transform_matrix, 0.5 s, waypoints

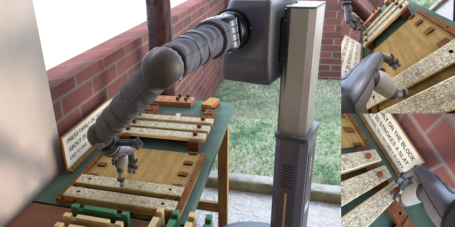R 550 41 78, 0 0 -100, 71 71 0, 9, tips 15 35 124, 23 58 125, 7 60 125, -10 43 56, -22 42 50. L 284 453 46, 0 0 -100, -28 96 0, 61, tips 15 -8 124, 24 -85 125, 7 -85 125, -10 -40 66, -22 -39 59. Base. Camera -424 1211 691, 52 -76 -39, -83 -55 -5
right matrix: -0.709 0.705 -0.001 0.550 0.705 0.709 0.001 0.041 0.001 0.000 -1.000 0.078; gripper: 0.009; thumb: 0.015 0.035 0.124; index: 0.023 0.058 0.125; middle: 0.007 0.060 0.125; ring: -0.010 0.043 0.056; little: -0.022 0.042 0.050
left matrix: -0.959 -0.283 -0.001 0.284 -0.283 0.959 0.004 0.453 0.000 0.004 -1.000 0.046; gripper: 0.061; thumb: 0.015 -0.008 0.124; index: 0.024 -0.085 0.125; middle: 0.007 -0.085 0.125; ring: -0.010 -0.040 0.066; little: -0.022 -0.039 0.059
base: 0.000 0.000 0.000

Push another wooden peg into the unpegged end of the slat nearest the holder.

right matrix: -0.709 0.705 -0.001 0.550 0.705 0.709 0.000 0.039 0.001 -0.001 -1.000 0.060; gripper: 0.000; thumb: 0.016 0.051 0.118; index: 0.022 0.051 0.123; middle: 0.006 0.051 0.121; little: -0.021 0.041 0.051
left little: -0.021 -0.039 0.059
